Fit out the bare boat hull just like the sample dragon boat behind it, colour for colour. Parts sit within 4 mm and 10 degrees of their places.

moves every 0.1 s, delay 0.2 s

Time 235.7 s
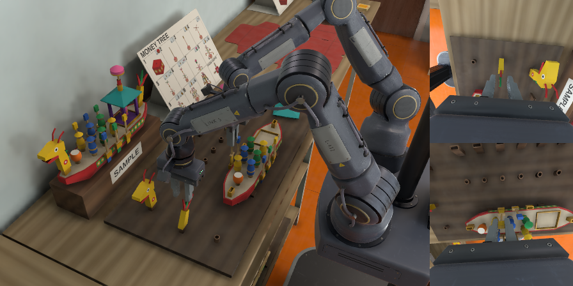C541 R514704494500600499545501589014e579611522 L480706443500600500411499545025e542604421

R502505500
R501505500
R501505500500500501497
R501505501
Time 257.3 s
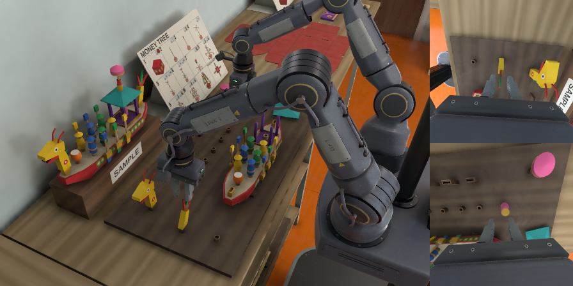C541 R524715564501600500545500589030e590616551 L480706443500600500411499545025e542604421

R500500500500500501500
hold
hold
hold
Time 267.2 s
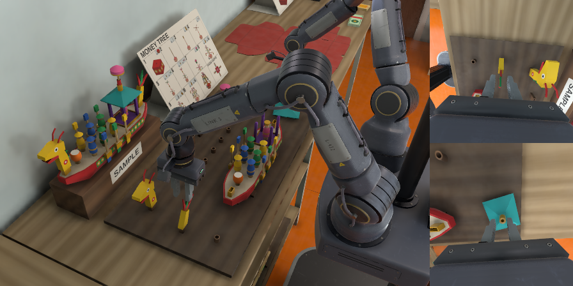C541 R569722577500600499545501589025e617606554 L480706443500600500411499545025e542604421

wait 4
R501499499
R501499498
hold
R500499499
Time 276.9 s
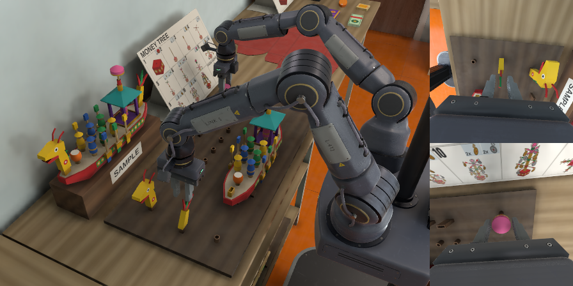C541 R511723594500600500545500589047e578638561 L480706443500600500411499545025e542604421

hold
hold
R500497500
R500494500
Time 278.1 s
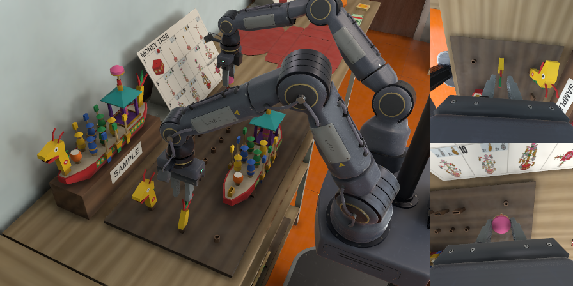C541 R515709586499600500545500589039e583627557 L480706443500600500411500545025e542604421

R520474457
R520475457
R521475457
R521474457
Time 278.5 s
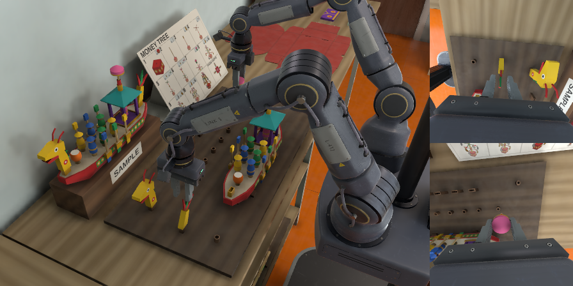C541 R523699568499600501545500589039e593613550 L480706443500600500411500545025e542604421

R520475458
R520475457
R520475458
R520475458
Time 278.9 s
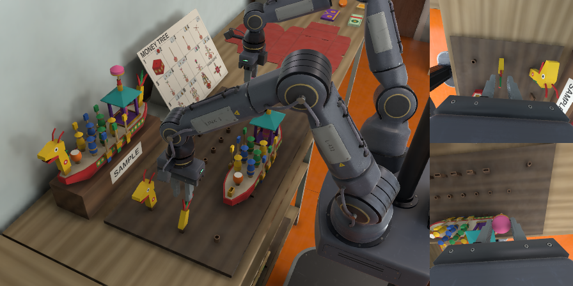C541 R531688550499600501545500589039e604604542 L480706443500600500411500545025e542604421

R521478457
R520484459
R516492467
R510499479
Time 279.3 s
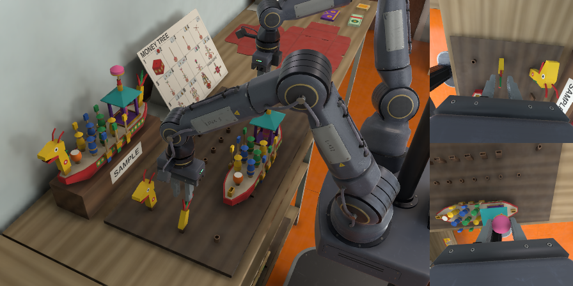C541 R539679532499600500545500589039e614598537 L480706443500600500411499545025e542604421

R506502490
hold
hold
hold
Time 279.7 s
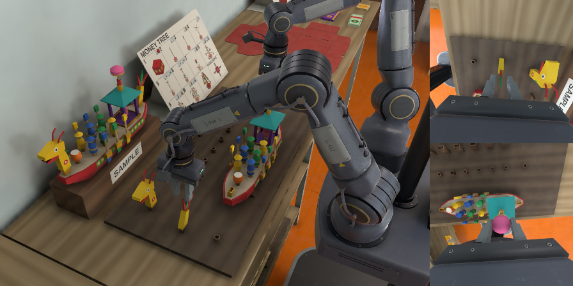C541 R543678524499600500545500589039e618597535 L480706443500600500411499545025e542604421

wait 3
R501500500
R501501499
R502503499501500501500
R502504499
R502504499
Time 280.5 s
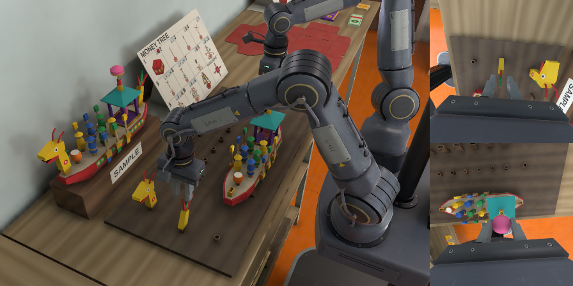C541 R543679524499600500545500589039e618597535 L480706443500600500411499545025e542604421

R501504500
R501504500
R501504500
R501504500
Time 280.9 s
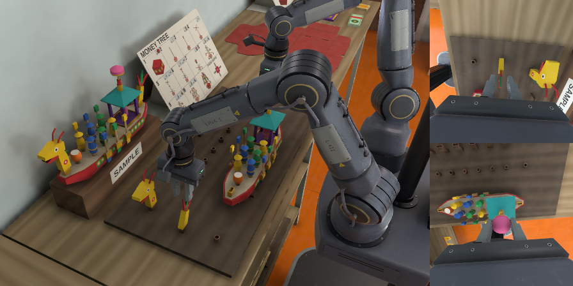C541 R543681524499600501545500589039e617597535 L480706443500600500411499545025e542604421

R501504500
R501504500
R501504500
R501503500
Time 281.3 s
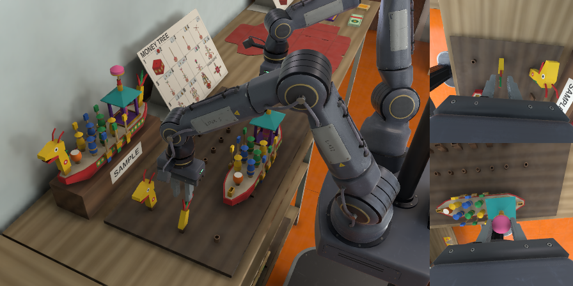C541 R543683524499600501545500589039e617597535 L480706443500600500411499545025e542604421

hold
hold
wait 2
L502509500
L502519500
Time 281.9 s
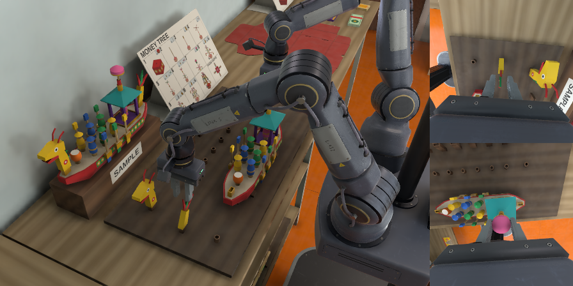C541 R543684524499600501545500589039e616597535 L480706443500600500411499545025e542604421

R501500499 L502528500
L501532500
L501532500
L501527500500500500500
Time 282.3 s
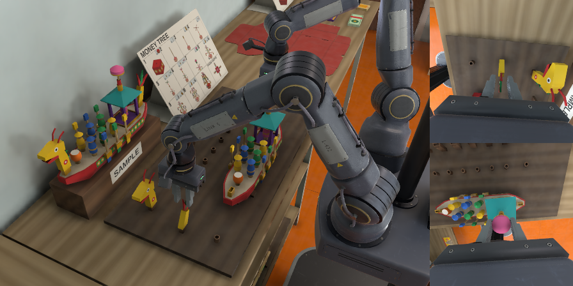C541 R543684524499600501545500589039e616597535 L480713443500600500411500545025e539606423

L501518500
L501512500
L501505500
hold
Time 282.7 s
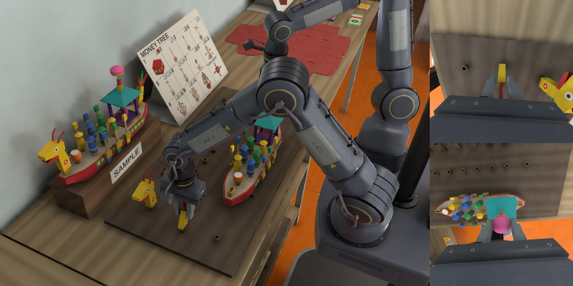C541 R543684524499600501545500589039e616597535 L480725443500600500411500545025e533611426

hold
R501499500500500500509 L501499500500500500488
hold
hold
hold
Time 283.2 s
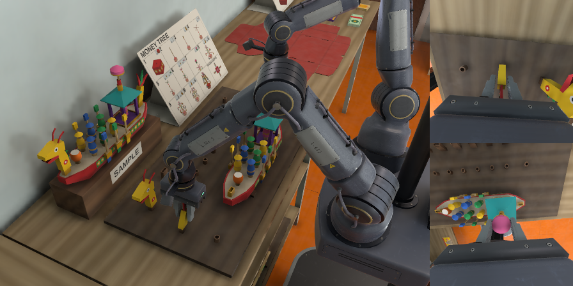C541 R543684524499600501545500589039e616597535 L480726443500600500411500545025e532611426

hold
hold
R501492500 L501497500
R501477500 L501494500
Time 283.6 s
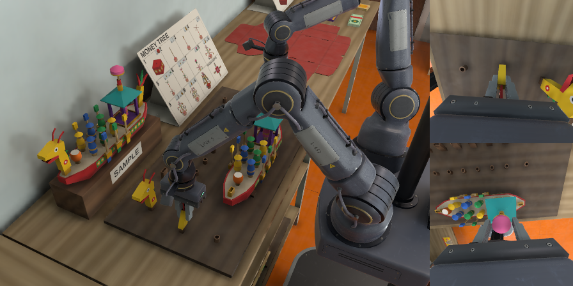C541 R543684524499600501545500589048e616597535 L480726443500600500411500545015e532611426

R503472504 L501489499
R506479511 L501483499
R511490524 L502479504
R517496539 L505477511
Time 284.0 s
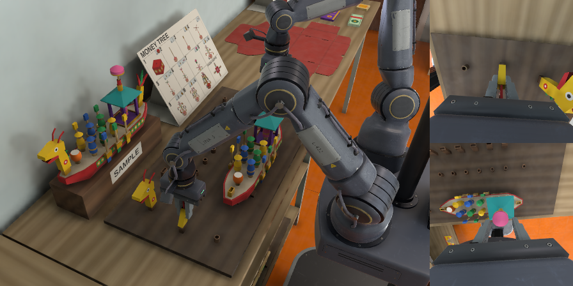C541 R544676525498600501545500589048e619596534 L480723443500600500411500545016e533610426

R521500549 L511476522
R523503553 L517476533
R522505552 L521477541
R522506552 L523477546
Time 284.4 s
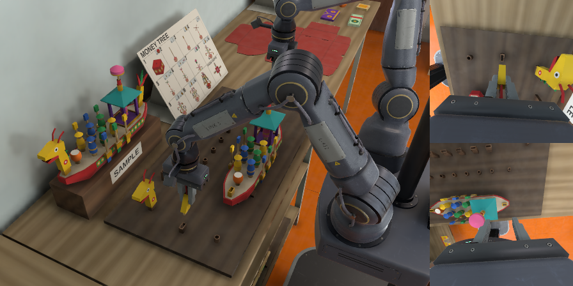C541 R551675542499600501545500589048e627596536 L483714450500600500411500545015e539606426

R522506553 L524477548
R523507553 L525477549
R522507551 L525477547
R521506551 L525477547
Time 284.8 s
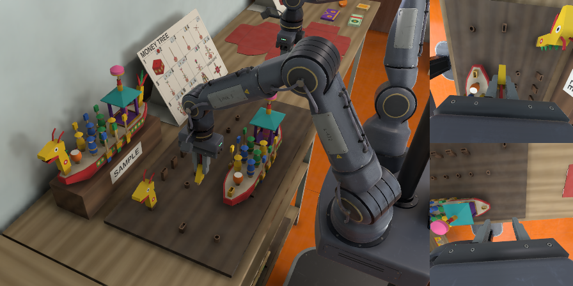C541 R560677564499600500545500589048e632597538 L493704469500600500411500545015e546603431

R521506551 L525477547
R522507552 L526477547
R520505545 L526477546e508501517
R515503533 L527477547
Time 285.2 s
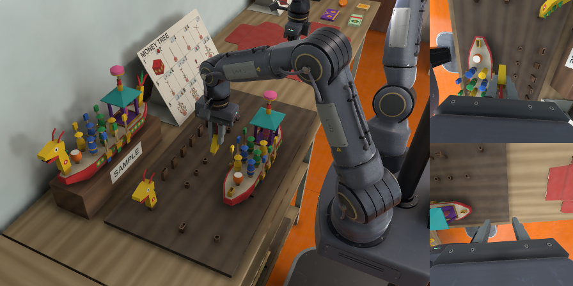C541 R569681586499600500545500589048e631598541 L503695489500600500411500545015e552601438

R509501518 L528478546
R503500506 L528479544
L529483543
L530489544
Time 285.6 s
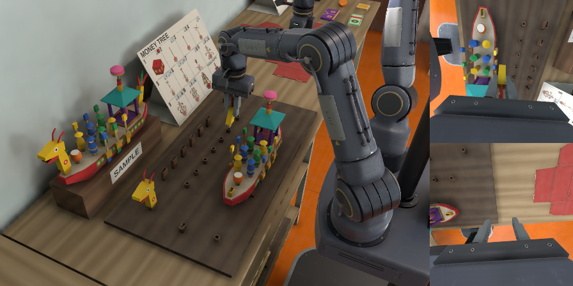C541 R575682599499600501545500589048e628600545 L515685509500600500411500545015e557602446

L531494544
L532498542
L535502540501500500500
L537506536
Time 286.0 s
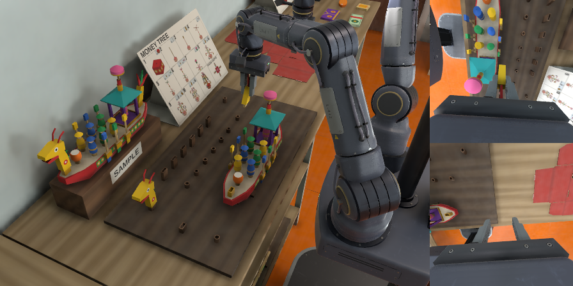C541 R575682599499600501545500589048e628600545 L528681528500600500411500545015e561605457

L541513531
R501499499 L541522523
L536532513
L526540504
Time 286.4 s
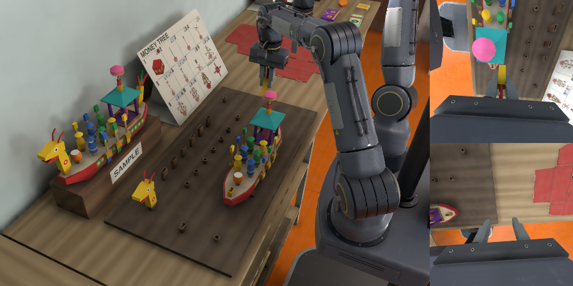C541 R575682599499600501545500589048e628600545 L544685543500600500411500545015e568611468

L516543498
L506538497
L501527498
L500518499
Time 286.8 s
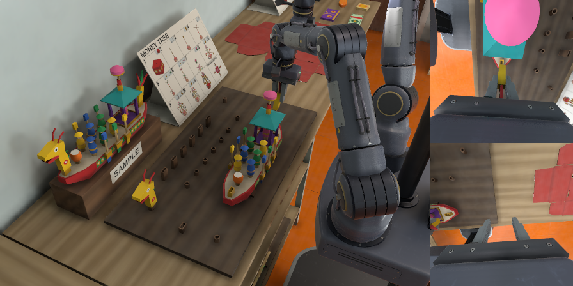C541 R575682599499600501545500589048e628600545 L554702545500600500411500545015e573614474

L500509499
L500503499
hold
hold
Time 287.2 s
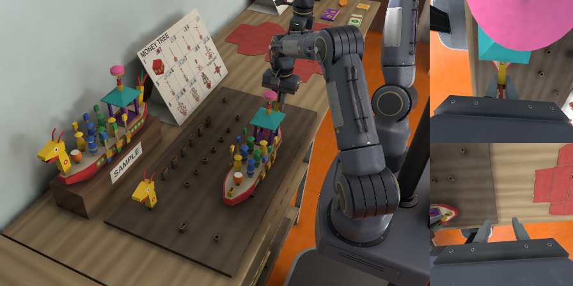C541 R575682599499600501545500589048e628600545 L554709545500600501411500545015e572616476

hold
hold
hold
L501499498
L500499497
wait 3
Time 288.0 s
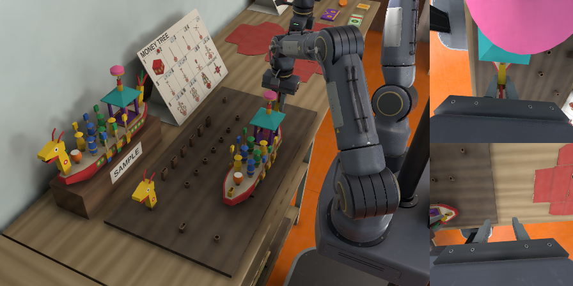C541 R575682599499600501545500589048e628600545 L554709545500600501411500545015e572616476

hold
L500500499
L500502499
L500504499
L501504498499500500500
L501504498
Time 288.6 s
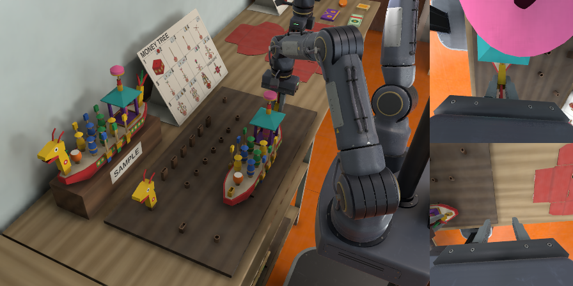C541 R575682599499600501545500589048e628600545 L553710545500600501411500545015e572616476

L500504498
L500504498
L500504497499500500500
L499505497
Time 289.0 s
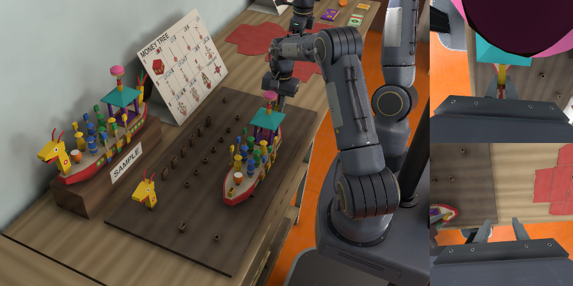C541 R575682599499600501545500589048e628600545 L554712545500600500411500545015e572617477

L499504498
L500504498
L501504498
hold
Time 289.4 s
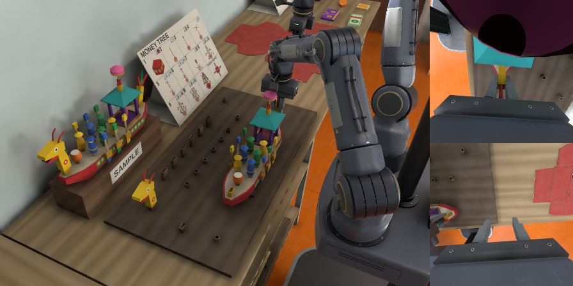C541 R575682599499600501545500589048e628600545 L553714544500600499411501545015e572618478

L500501499
hold
hold
L500500499500500501509
hold
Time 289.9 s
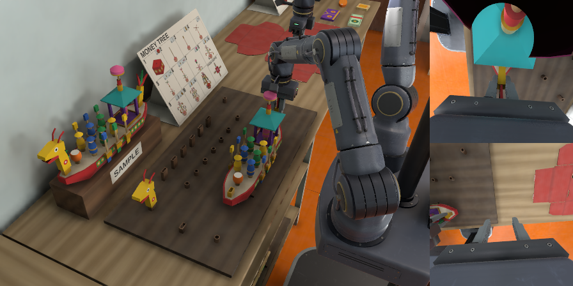C541 R575682599499600501545500589048e628600545 L553715544500600499411501545015e572618478

L500500499500500500500
hold
hold
hold
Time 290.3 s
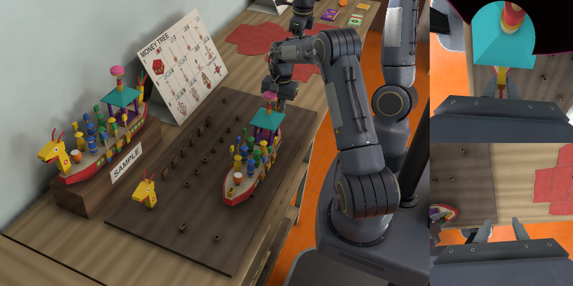C541 R575682599499600501545500589048e628600545 L553715544500600498411500545024e572619478

L501492498
L501481498
L500467499
L500453499
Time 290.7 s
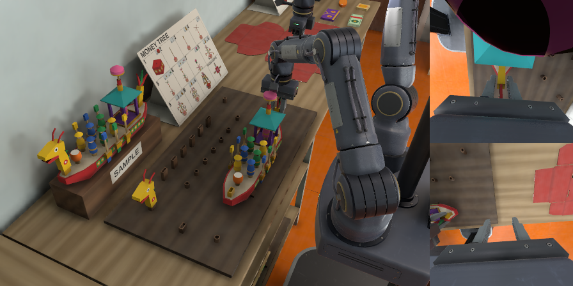C541 R575682599499600501545500589048e628600545 L553713544500600499411500545024e572618478

L498453500
L492464502
L480480501
L465492496
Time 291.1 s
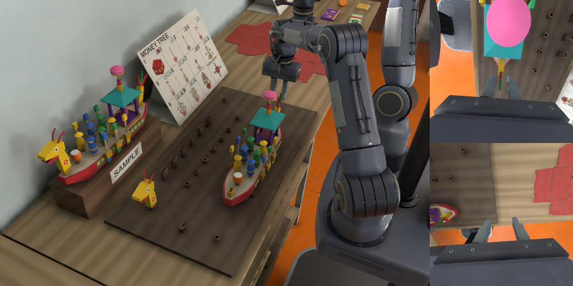C541 R575682599499600501545500589048e628600545 L553696544500600499411500545024e573613473

L456499487500500500503
L451500477
L452499469501500500505
L453499464
